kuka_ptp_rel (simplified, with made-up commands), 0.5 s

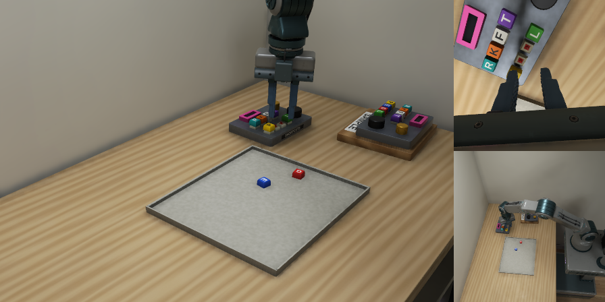R joints -11 47 -33 89 30 54 29, 622 -102 885, 0 0 -100, -87 -49 0, 27. Torso joints 502. Base. Camera 81 780 1318, 54 -71 -45, -79 -62 2

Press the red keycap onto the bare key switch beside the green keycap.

PTP_REL {A1 -2.27, A2 -5.63, A3 3.25, A4 8.84, A5 -3.54, A6 -5.46, A7 -15.31}
SET_torso({t1 -1.5})
